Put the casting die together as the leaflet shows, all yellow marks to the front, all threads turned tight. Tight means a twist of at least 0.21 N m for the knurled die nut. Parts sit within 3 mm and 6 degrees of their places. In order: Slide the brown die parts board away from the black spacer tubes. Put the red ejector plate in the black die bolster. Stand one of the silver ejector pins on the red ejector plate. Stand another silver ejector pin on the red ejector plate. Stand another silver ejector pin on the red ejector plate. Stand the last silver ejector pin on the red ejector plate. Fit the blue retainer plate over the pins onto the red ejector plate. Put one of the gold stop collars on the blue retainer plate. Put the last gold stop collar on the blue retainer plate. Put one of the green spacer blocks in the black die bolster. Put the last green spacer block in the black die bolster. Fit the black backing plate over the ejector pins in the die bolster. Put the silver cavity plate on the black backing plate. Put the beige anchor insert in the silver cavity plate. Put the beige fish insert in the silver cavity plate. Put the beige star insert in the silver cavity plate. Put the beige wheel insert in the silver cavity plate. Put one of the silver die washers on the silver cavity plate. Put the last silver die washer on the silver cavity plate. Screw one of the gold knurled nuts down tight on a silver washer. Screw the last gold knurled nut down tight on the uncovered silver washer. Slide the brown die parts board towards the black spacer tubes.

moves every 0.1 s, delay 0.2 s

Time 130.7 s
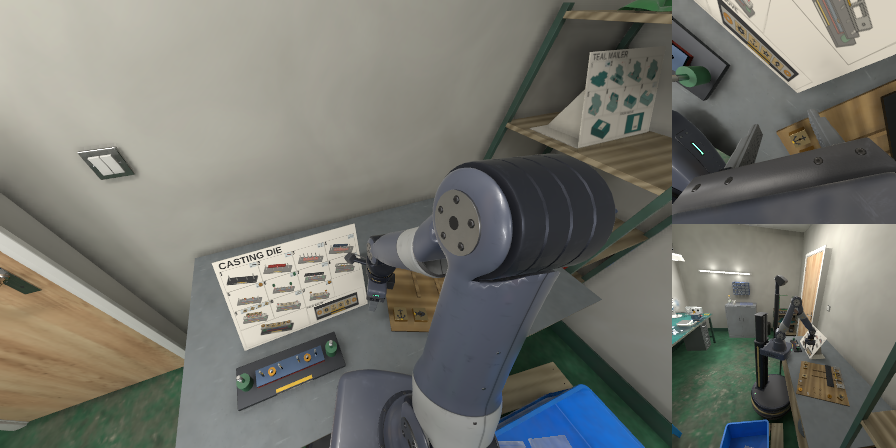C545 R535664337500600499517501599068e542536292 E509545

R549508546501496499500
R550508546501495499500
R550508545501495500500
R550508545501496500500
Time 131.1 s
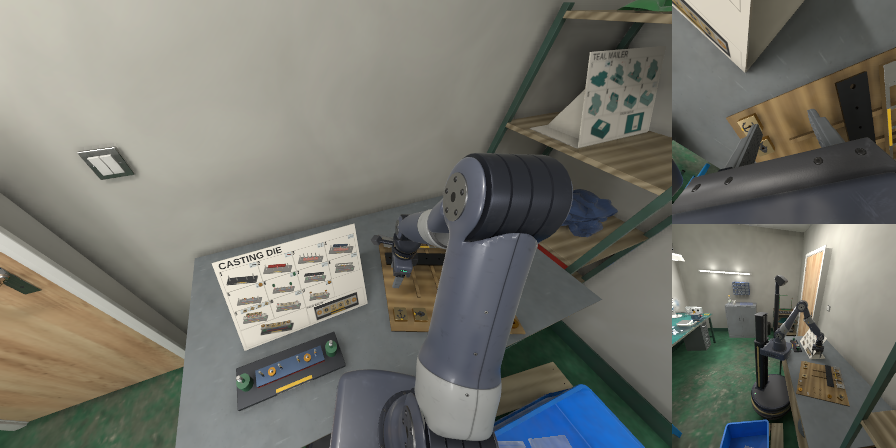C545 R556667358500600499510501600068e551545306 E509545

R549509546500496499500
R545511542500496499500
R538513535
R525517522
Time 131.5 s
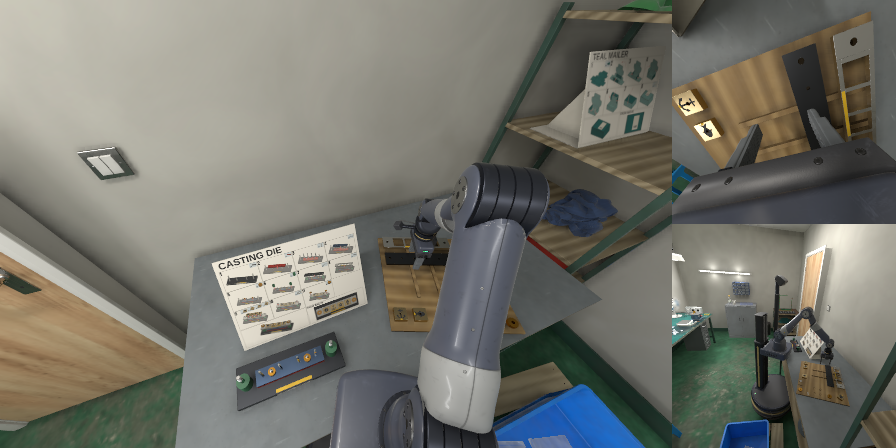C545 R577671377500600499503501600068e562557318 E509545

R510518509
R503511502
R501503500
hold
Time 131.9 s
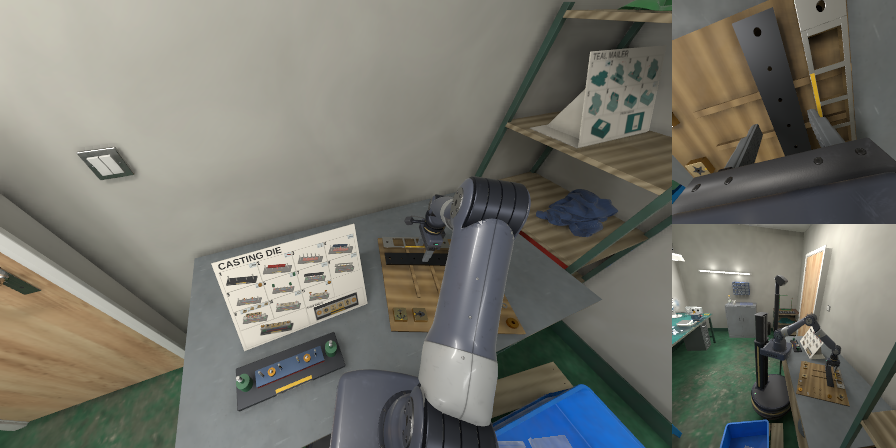C545 R586678386501600499502501600068e566565324 E509545

R500500499
hold
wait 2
R499499498
hold
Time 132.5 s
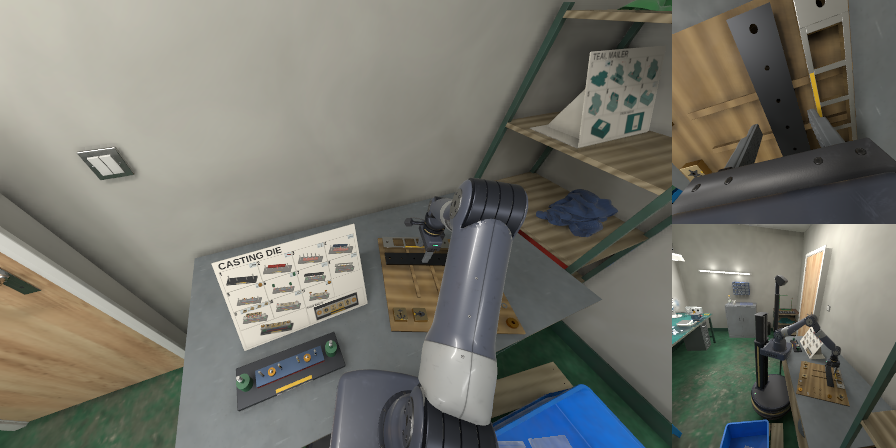C545 R586678386501600500502500600068e566565324 E509545

hold
hold
R501514499501499500500
R502527499
R502524499500499500500
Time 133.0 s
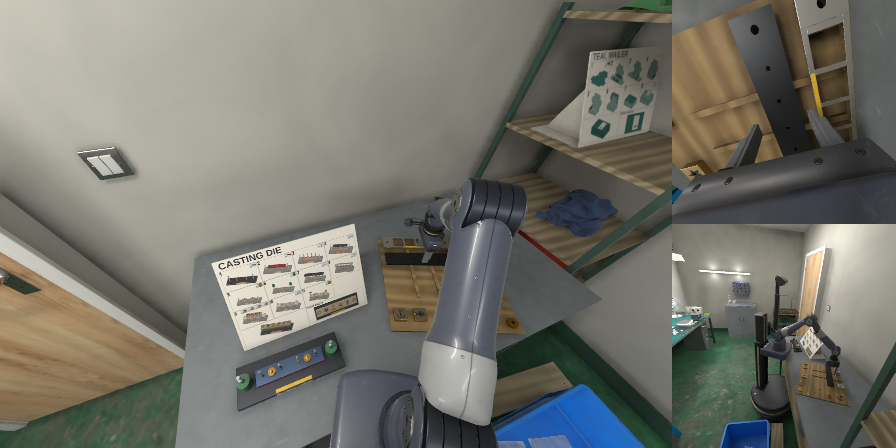C545 R586679386501600500502500600068e566566325 E509545

R501512499
R500504499
hold
hold
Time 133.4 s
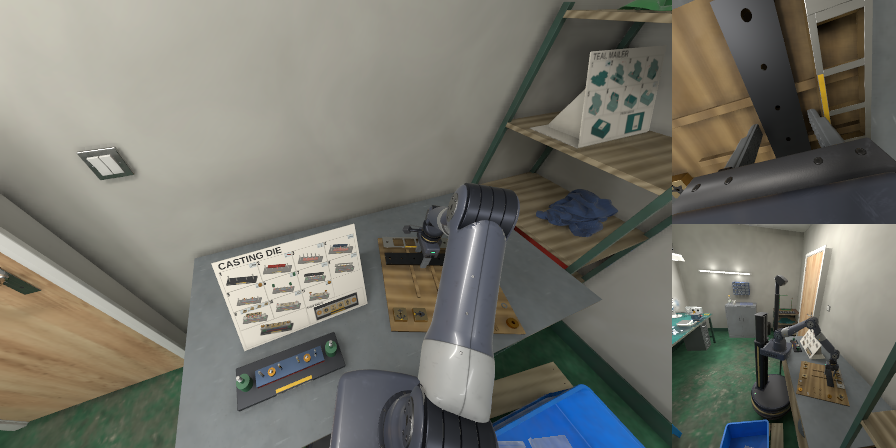C545 R586687386501600500501500600068e567570327 E509545

hold
R500499499500500500460
R500499499500500500460
R500499499500500500460
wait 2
R500499499500500500460
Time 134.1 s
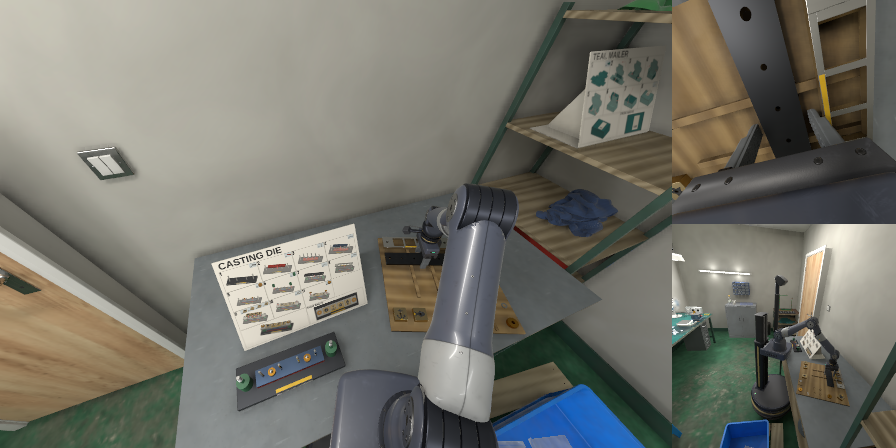C545 R586688386501600500501500600067e567570327 E509545

R500499499501500500460
R500499499501500500490
R500499499500500500490
R500499499500500500490
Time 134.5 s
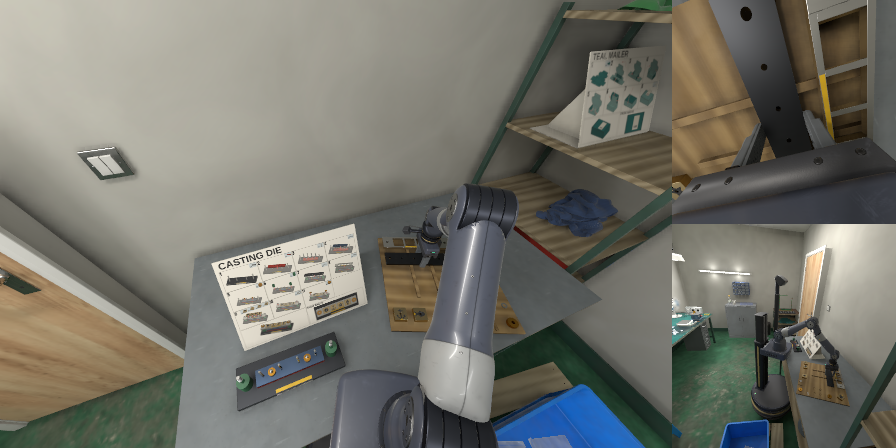C545 R586688386501600500501500600056e567570327 E509545

hold
hold
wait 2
R500485493
R499472484
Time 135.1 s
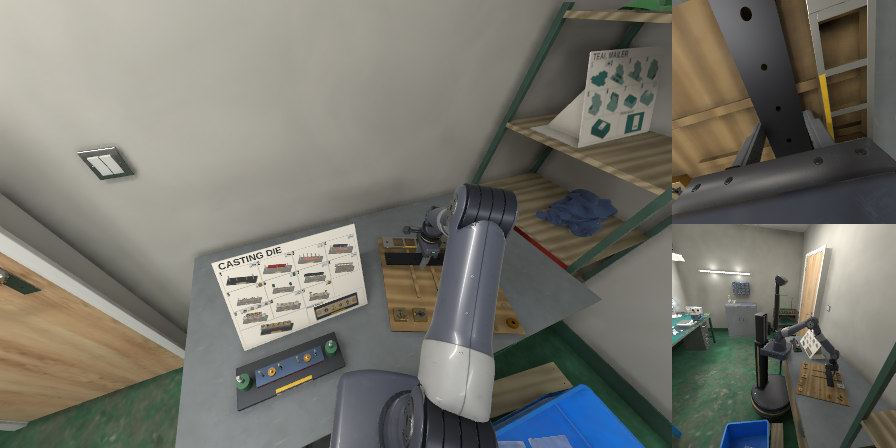C545 R586688385501600500501500600056e567570327 E509545

R498469470501499500500
R497473456
R496479449500498500500
R494482449500497500500
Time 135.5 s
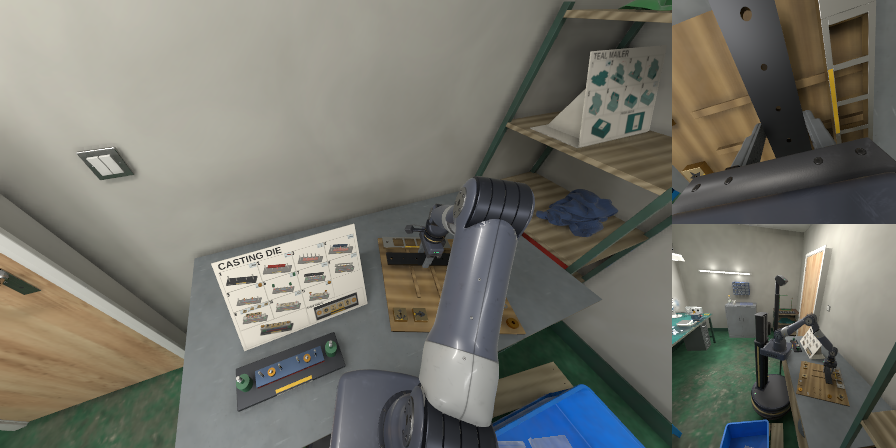C545 R586679376501600500500500600056e566558317 E509545

R488485451499496500500
R481485453499496500500
R473485456500496500500
R468486460500496501500
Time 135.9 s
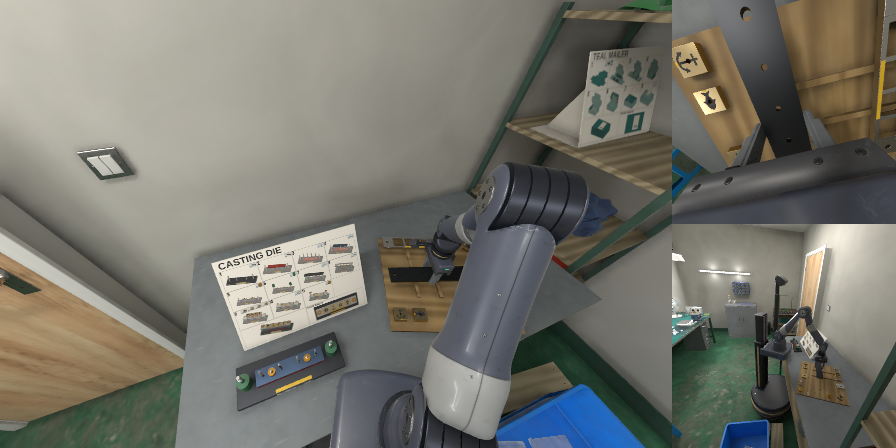C545 R581672354501600500495500600056e562545304 E509545

R464487462500496501500
R461488465500497500500
R458488468499497500500
R458489471499496501500
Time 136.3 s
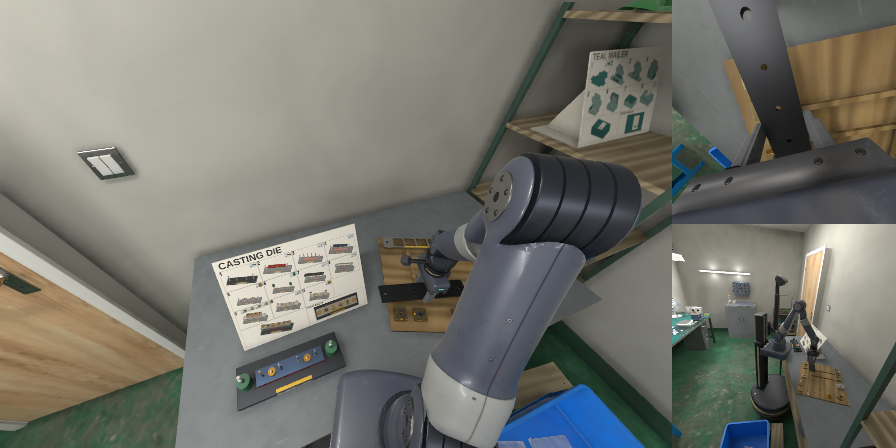C545 R567668336501600501489499599056e553536291 E509545

R456489472500496501500
R454489473500496500500
R453490475500496500500
R452491476500496501500
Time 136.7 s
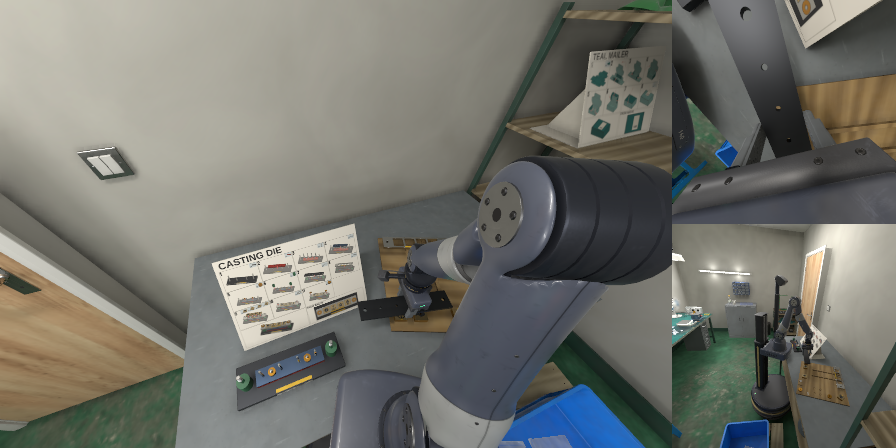C545 R548664324501600501484500599056e545532279 E509545

R453490477499496501500
R452490478499496501500
R451491479500496501500
R451491480500496501500
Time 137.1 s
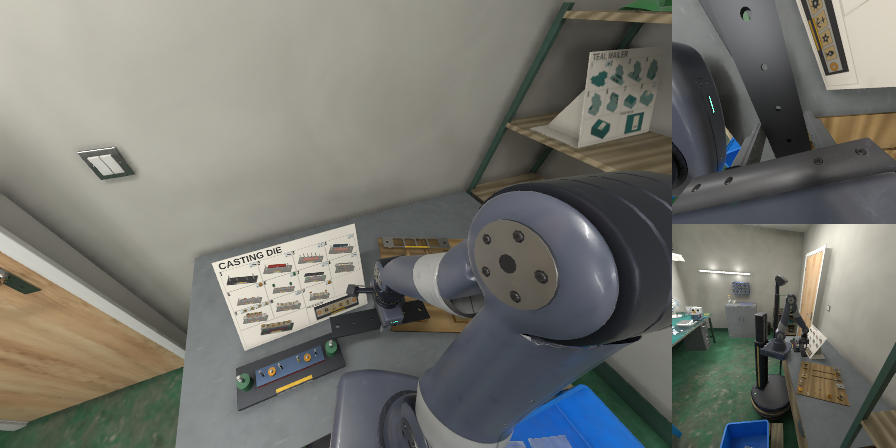C545 R528661313501600500478500597056e539530270 E509545

R450491481499496501500
R450491482500497501500
R449490482500497500500
R450491482499496500500
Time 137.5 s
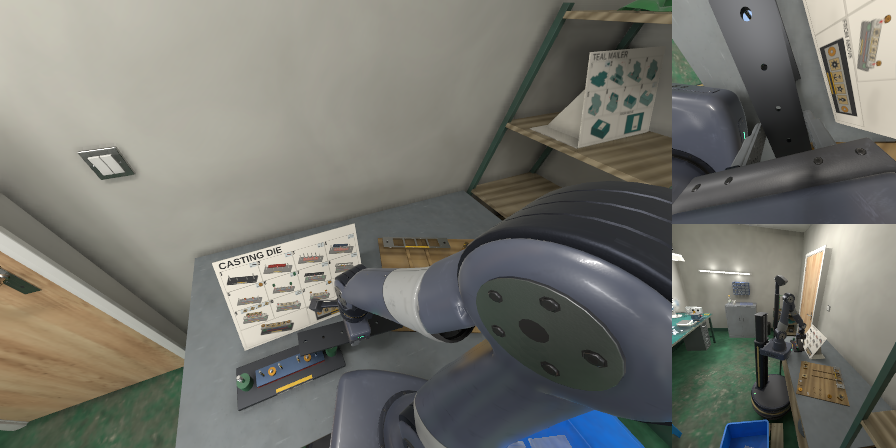C545 R507658304501600500472500596056e534529266 E509545

R449493483499496501500
R449495483500497501500
R451501483500498501500
R458509486500498501500
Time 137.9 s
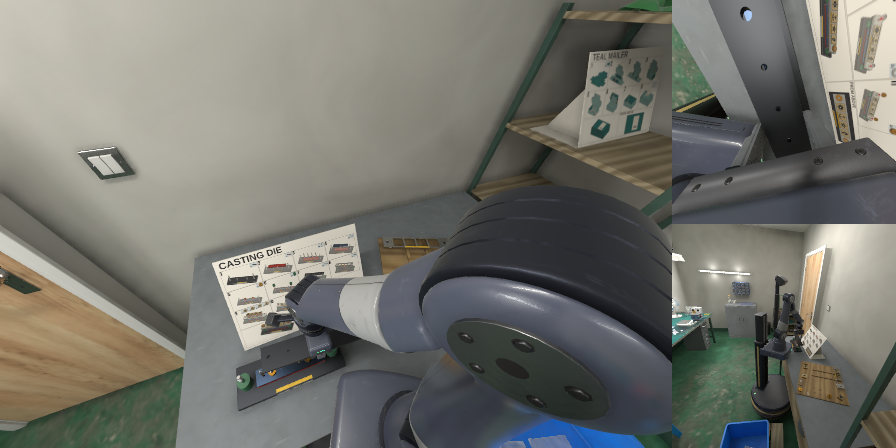C545 R485656296501600500467500594056e526531266 E509545

R473515492
R490516497
R498511500
R500503501
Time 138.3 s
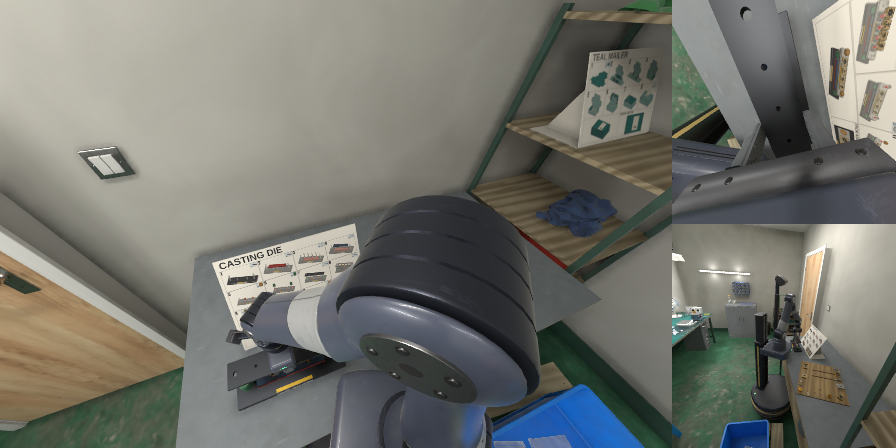C545 R471662291500600500465500594056e514535269 E509545

R500499500
hold
R500497500
hold
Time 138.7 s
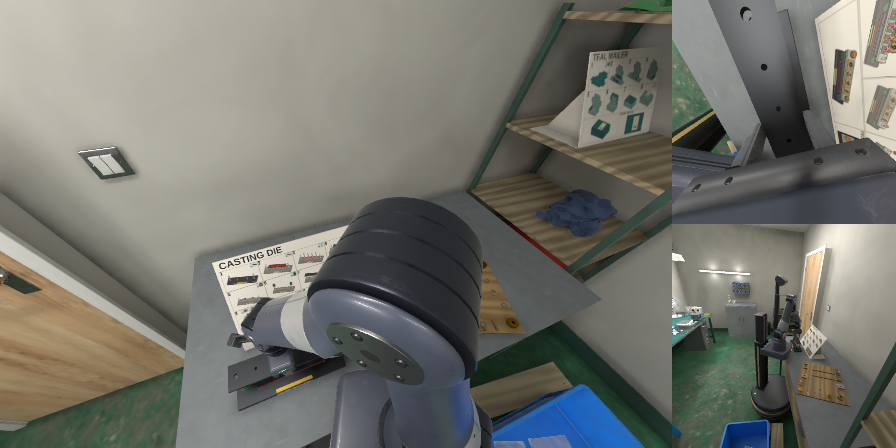C545 R470665291500600500465500594056e512536270 E509545

hold
hold
hold
R502497501
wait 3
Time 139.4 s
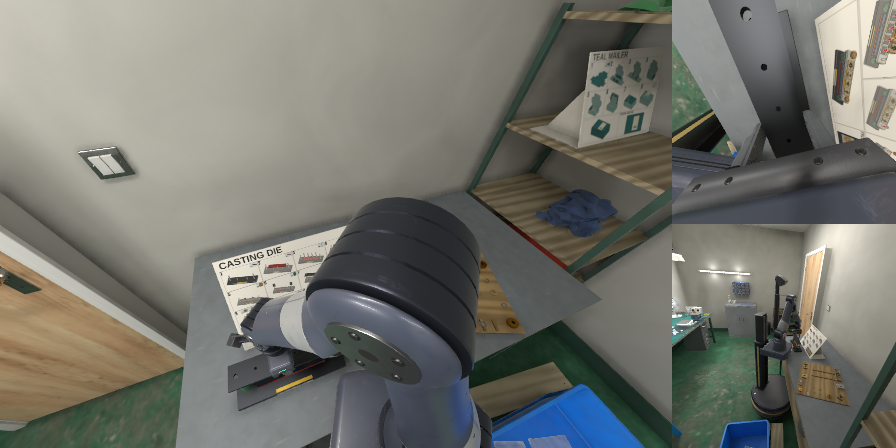C545 R471665292500600500465500594056e512536270 E509545

R500500499
R501504499
R501505500
R501505500499500499500
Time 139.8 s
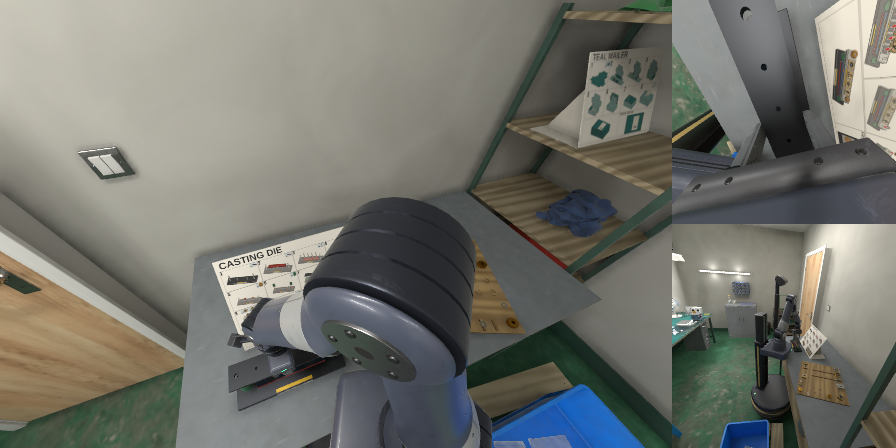C545 R470666292500600500465500594056e511536271 E509545

R500508501495500498500
R500510502492500497500
R502507502494500498500
R502504502
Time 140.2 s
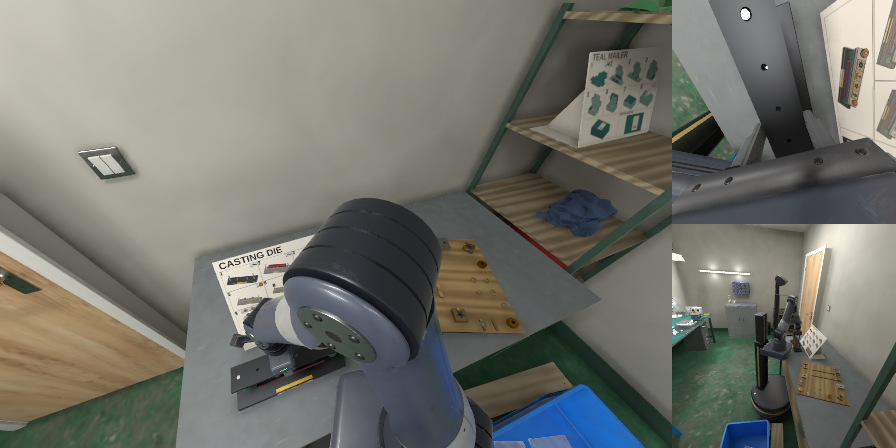C545 R470671292503600493465508593056e506539275 E509545

R501501502
R500499501
R499499501
R498499501
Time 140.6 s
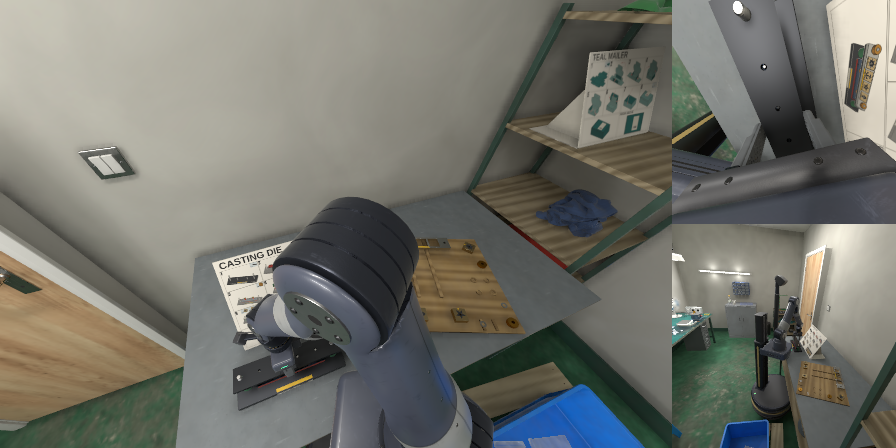C545 R470673292504600491466510593056e504541277 E509545

hold
R498497500502500501500
R500497500504500502500
R501497500505500502500
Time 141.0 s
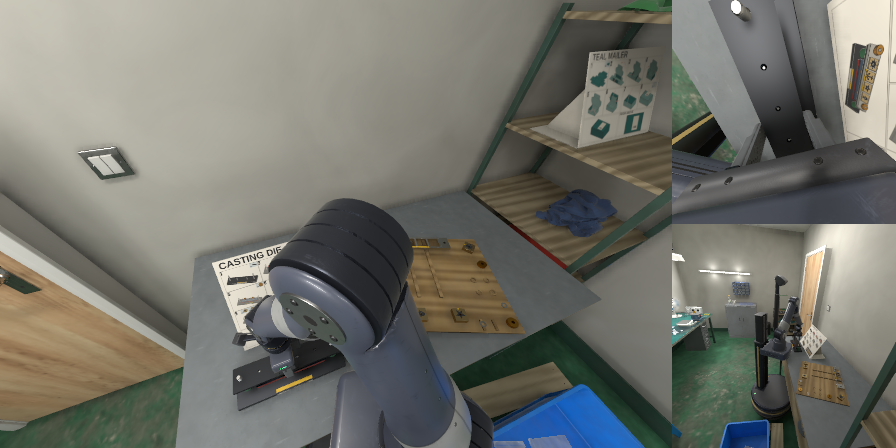C545 R470674292504600492466509593056e503541276 E509545

R501497500504500502500
hold
hold
R501502499501500501500
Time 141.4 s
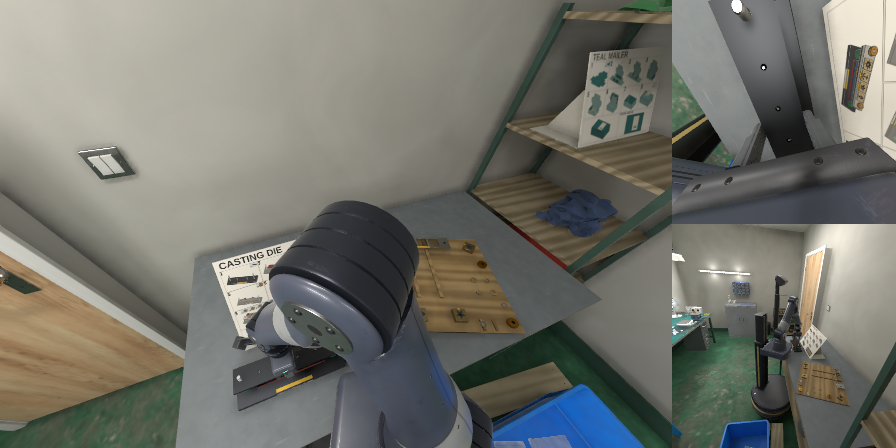C545 R470674292502600497465503594056e504540275 E509545

R501507499503500502500
R501507500
R501504500
hold
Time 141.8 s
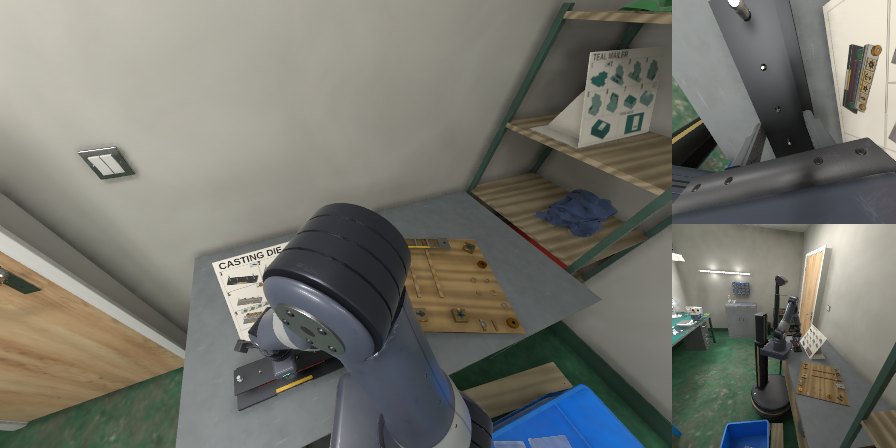C545 R470677292500600500465500594056e502541275 E509545

R501498499
hold
hold
R501501500500500500510
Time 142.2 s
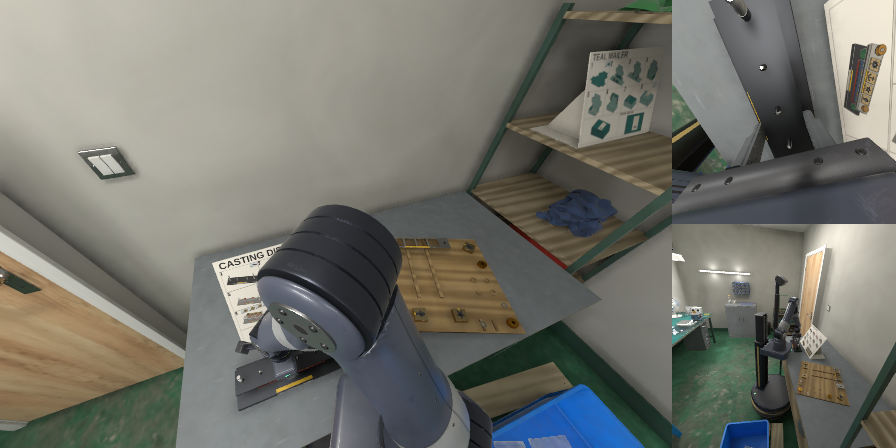C545 R470678292500600500465500594056e501542276 E509545

R501501500500500500508
hold
hold
hold
R501499499
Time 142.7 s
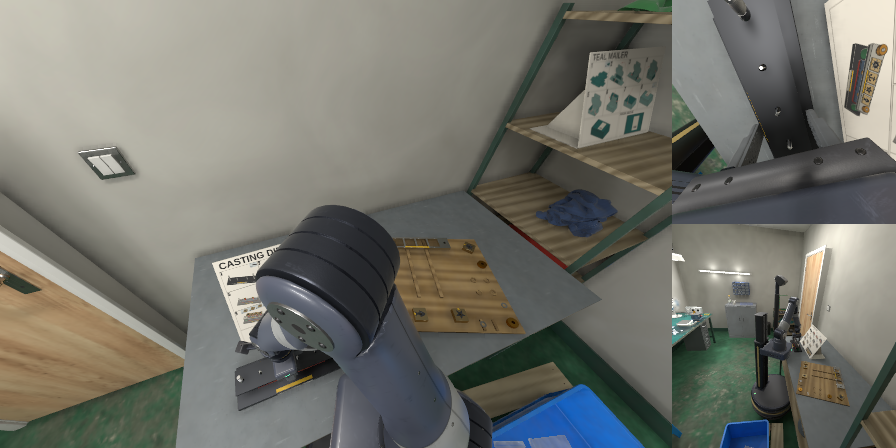C545 R470678292500600500465500594064e501542276 E509545

hold
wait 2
R504480502500500500506
R511463505
R531466515
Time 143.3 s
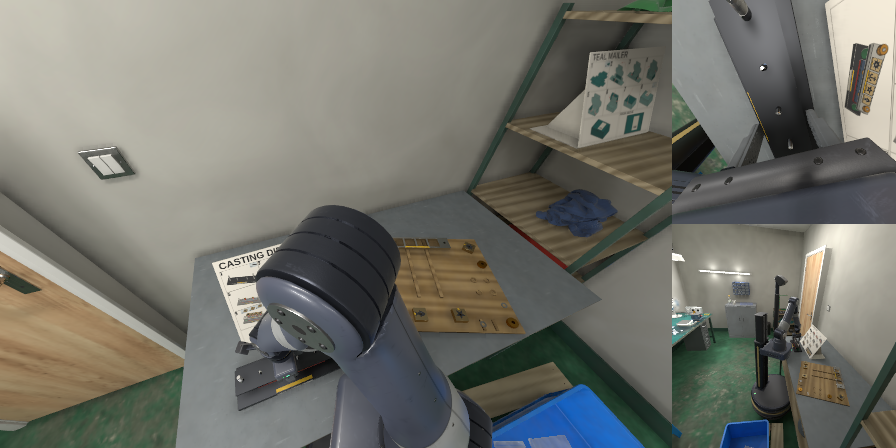C545 R471675292500600500465500594069e505540274 E509545

R550477526500501500500
R560489531500503500500
R561498533500504500500
R561503535500505499500
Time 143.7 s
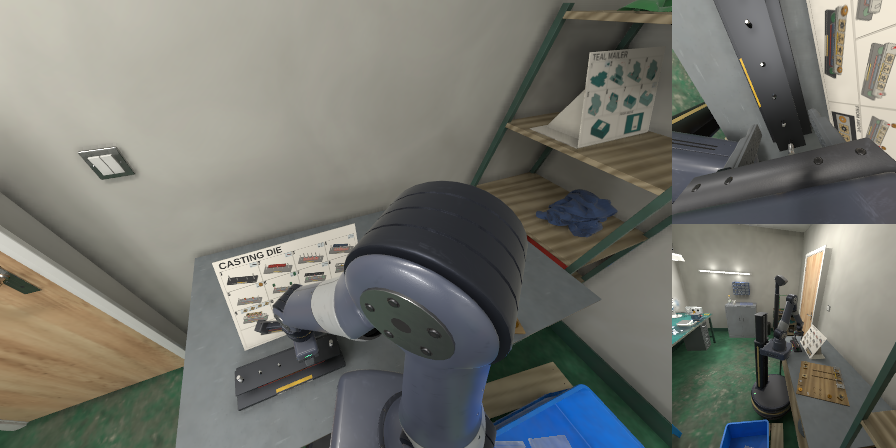C545 R489664302499600500467500594070e522533273 E509545

R561504536501505499500
R561504539501505499500
R558504541501505499500
R556504543501505499500
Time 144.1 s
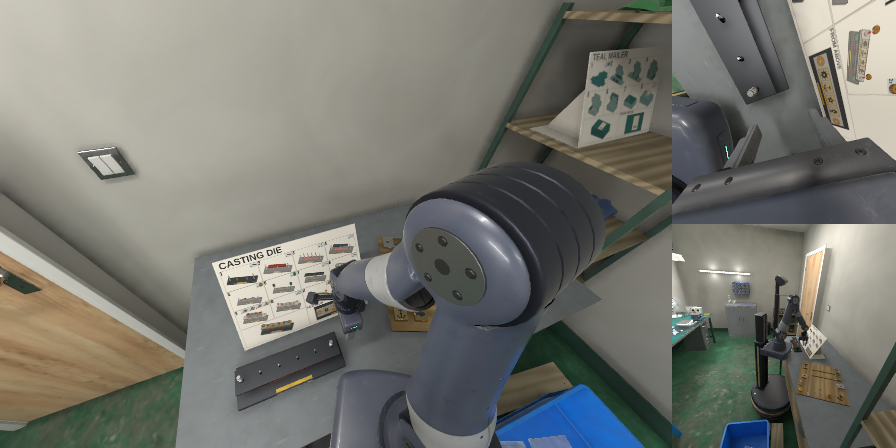C545 R515665317499600500474500597070e532533280 E509545

R555503544500505499500
R553503547500505499500
R551504549501506499500
R549504550501506499500
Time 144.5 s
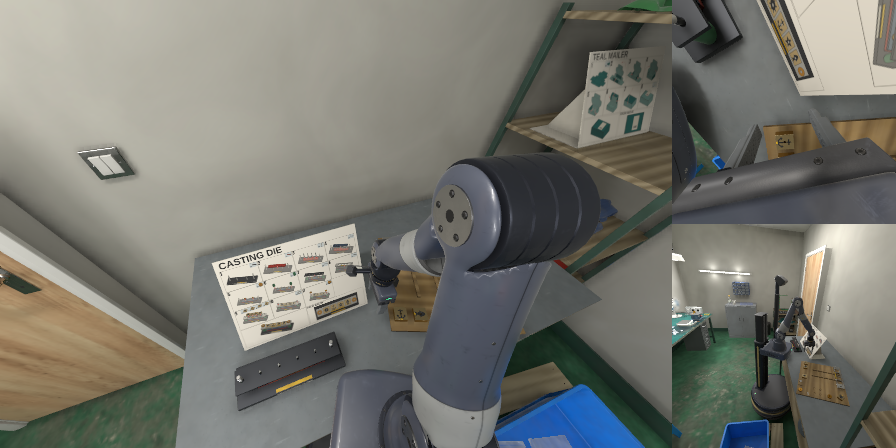C545 R538667337499600499482501598070e542537292 E509545

R548504553501505499500
R546504555500505499500
R542504555500505499500
R540504557501505499500
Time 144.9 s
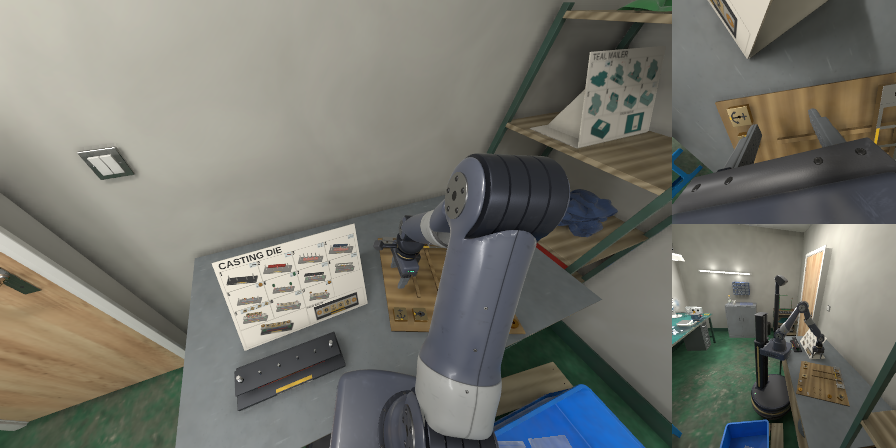C545 R558668360499600499490501600070e551545306 E509545

R539504560501505499500
R536503559501505500500
R534504559501505500500
R531507556
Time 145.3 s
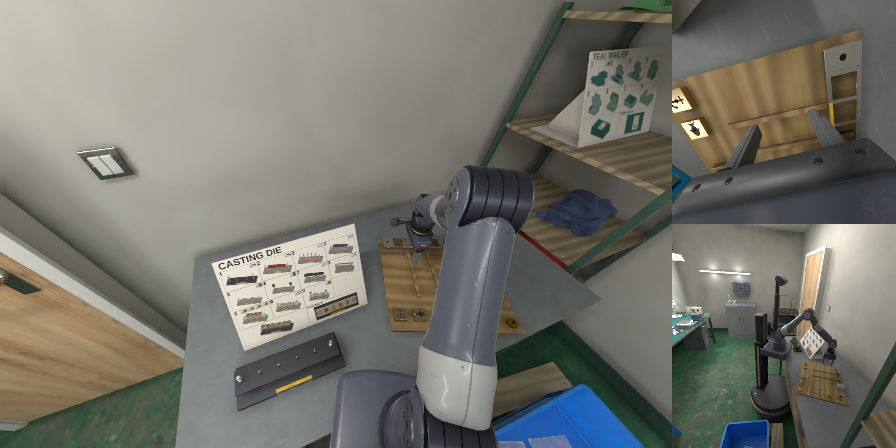C545 R575670385500600500498500600070e559559320 E509545

R527510549500502499500
R517515531
R507517513
R502511503
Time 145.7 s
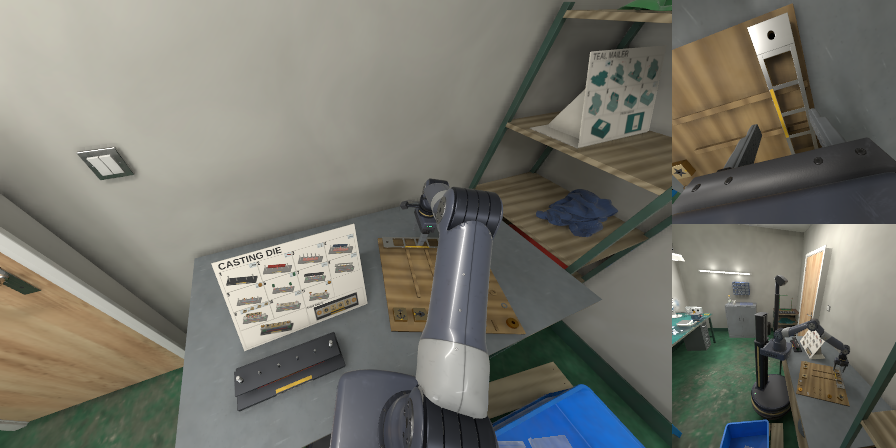C545 R586675405500600499502501600070e565578332 E509545

hold
R500500500501500500500
hold
R500502499
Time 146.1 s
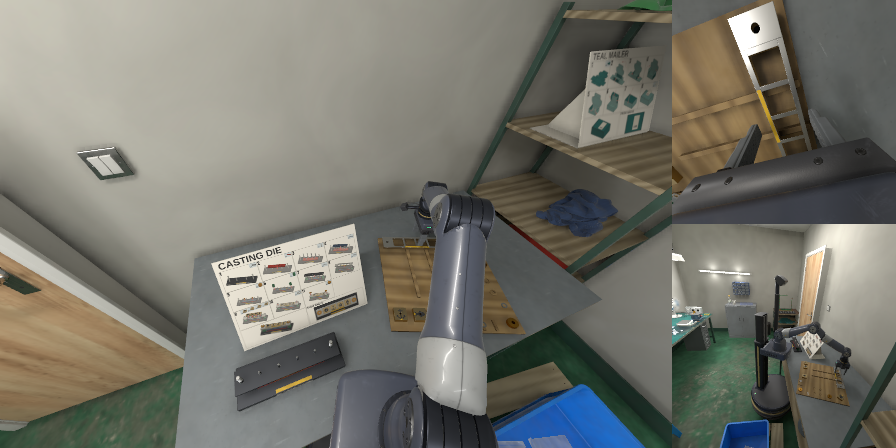C545 R586678406500600500502500600070e566581334 E509545

R500515499
R501527499
R501524499
R501512499
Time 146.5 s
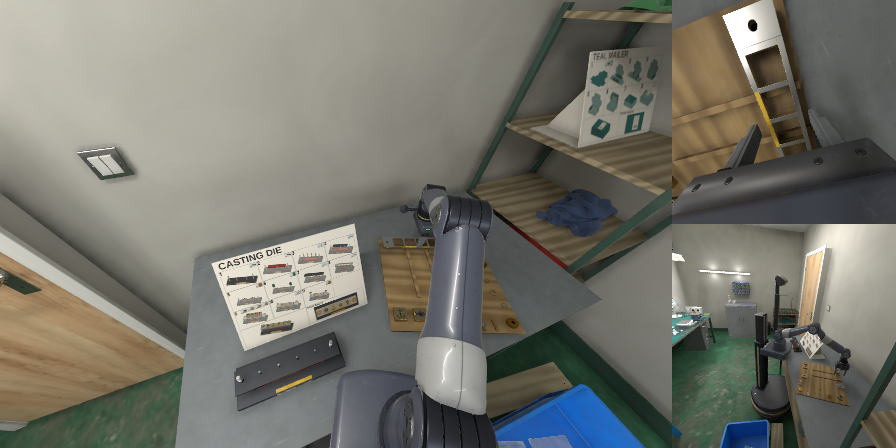C545 R586684406500600500501500600070e566584335 E509545

R500505499
hold
hold
hold
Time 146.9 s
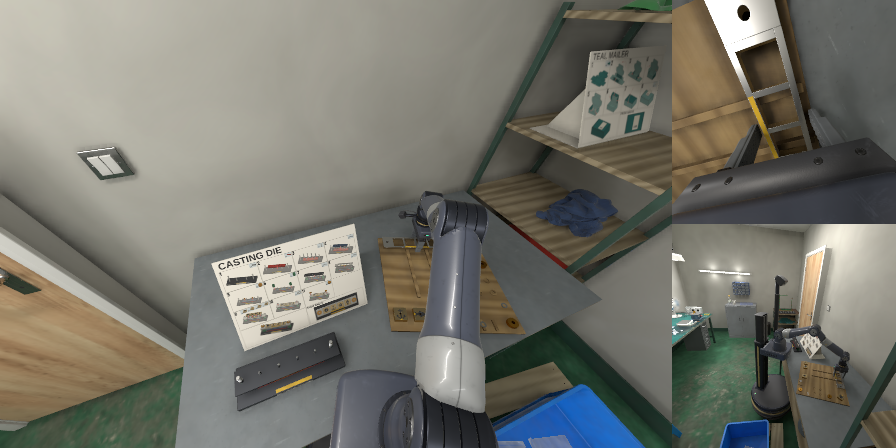C545 R587688406500600500502500600070e566586336 E509545

hold
hold
R499498498
hold
R500499499
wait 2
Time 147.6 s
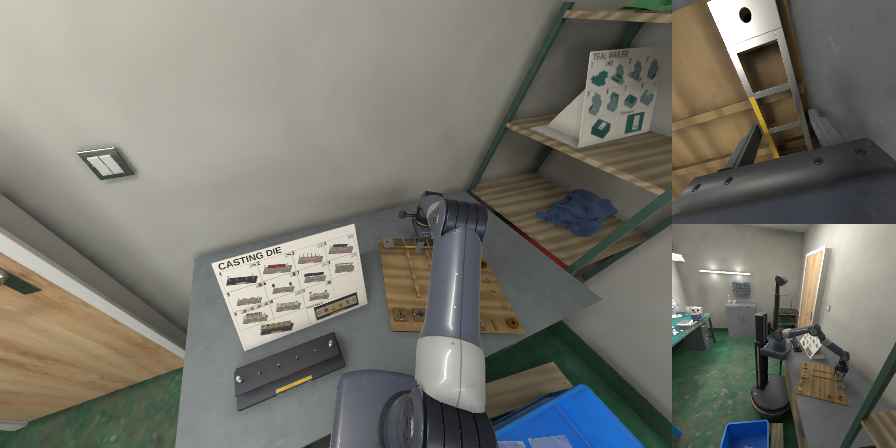C545 R586687406500600500502500600070e566586336 E509545

R500499499500500500460
R500499499500500500460
R500499499500500500460
R500499499500500500460
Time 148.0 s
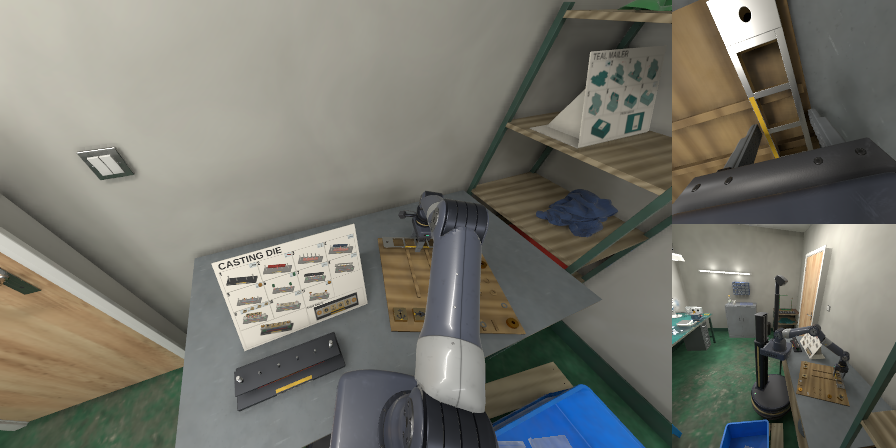C545 R586687406500600500502500600061e566586336 E509545

R500499499500500500490
R500499499500500500490
R500499499500500500490
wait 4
R500481499
R500462496500499500500
R500450485
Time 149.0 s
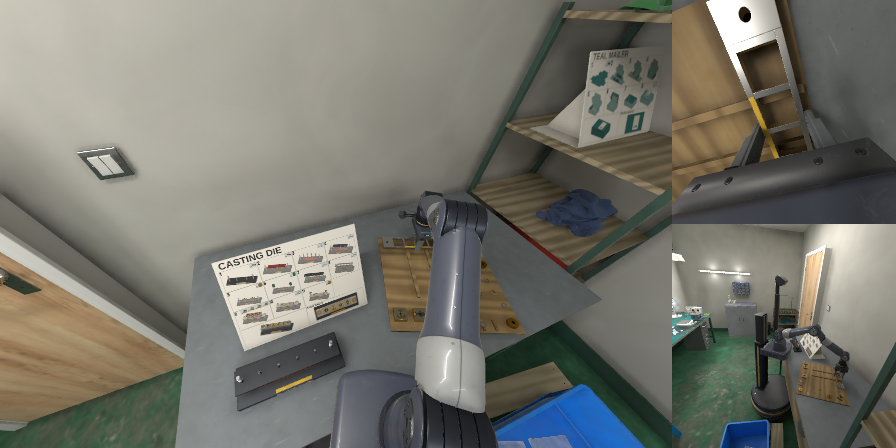C545 R586687406500600500502500600058e566585335 E509545

R500452471500499500500
R499463458500498500500
R498476450500497500500
R496484446500497500500
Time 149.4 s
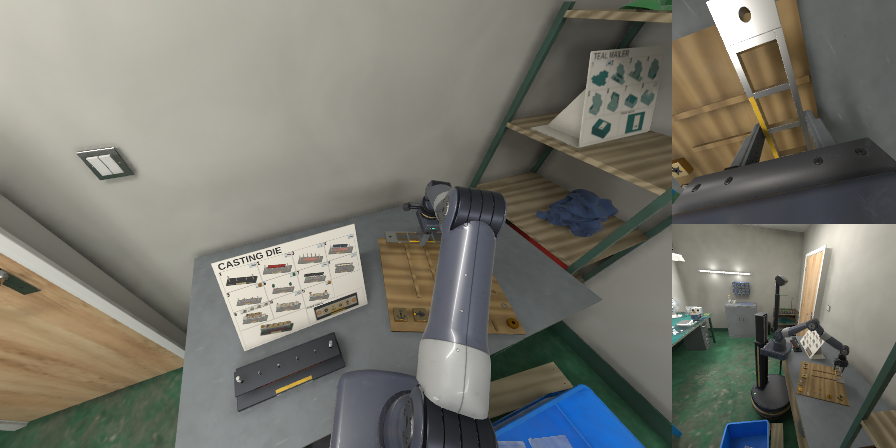C545 R586669397501600500500500600058e565566325 E509545

R493488446500497500500
R485491448500496500500
R477491450500496500500
R470491454499497501500
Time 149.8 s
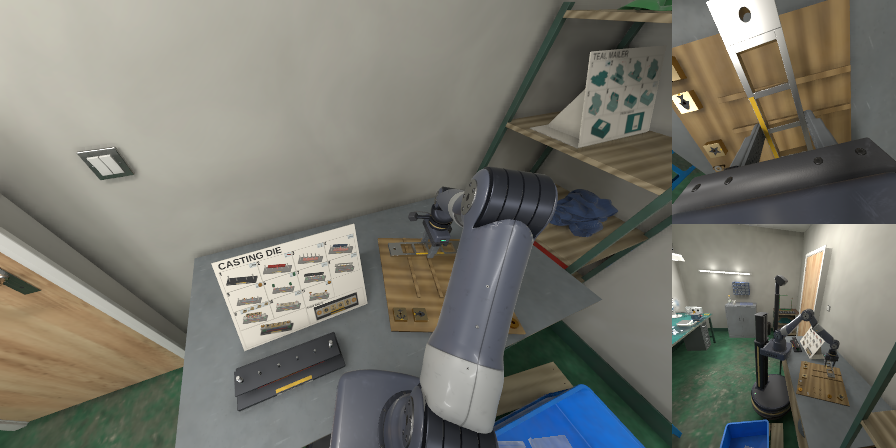C545 R584664374501600500495500600058e562550310 E509545

R466492456499497501500
R464492460500496500500
R460492461500496500500
R459493463500497500500
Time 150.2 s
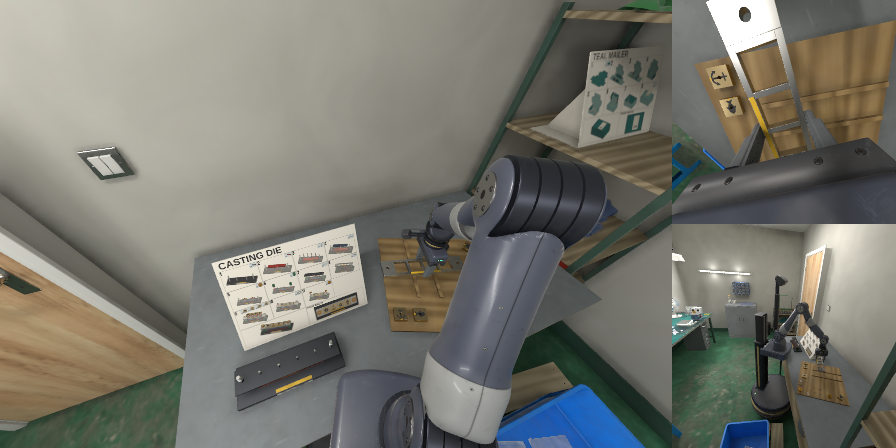C545 R570661354500600500489500599058e554539297 E509545

R457493464500497501500
R456493466499496501500
R455493468499496500500
R454494469500496500500
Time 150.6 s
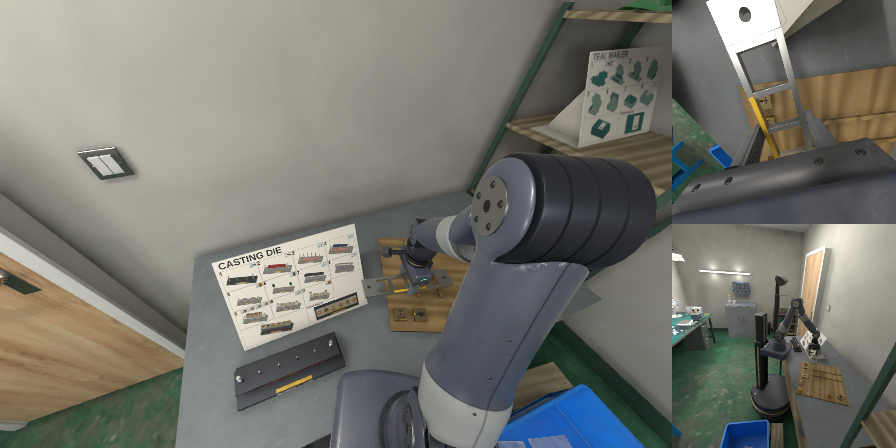C545 R552659338500600500484500599058e546533285 E509545

R454494470500496501500
R454494471500497501500
R453494472500497501500
R452494472500496501500
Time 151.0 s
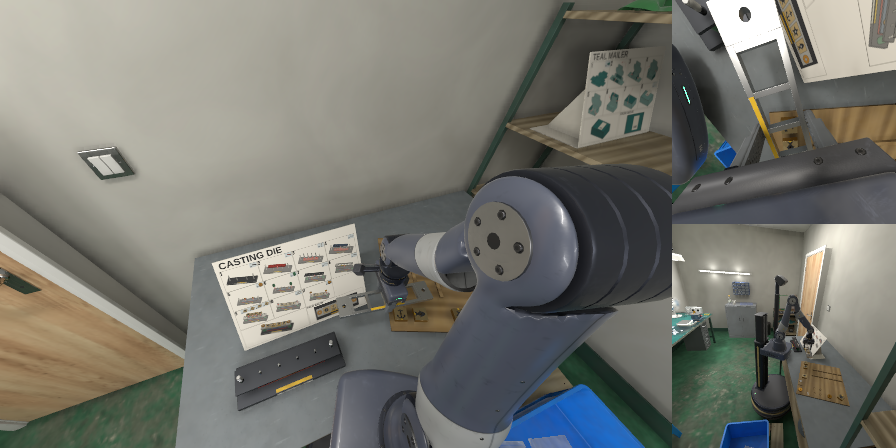C545 R532657325501600500478500598058e540530274 E509545

R451494473499496501500
R451494474499497501500
R450494474500497501500
R451494475500496501500
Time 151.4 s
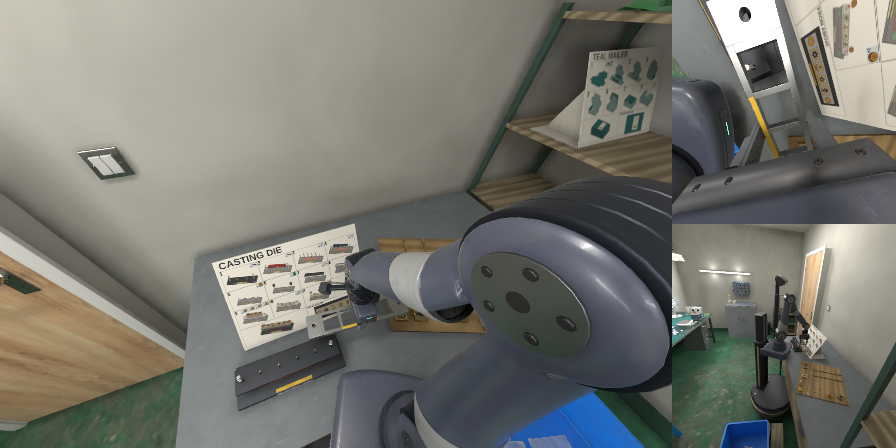C545 R511656312500600500473500596058e536530268 E509545

R451494476499496500500
R449496475499497500500
R449498476500497501500
R452504477
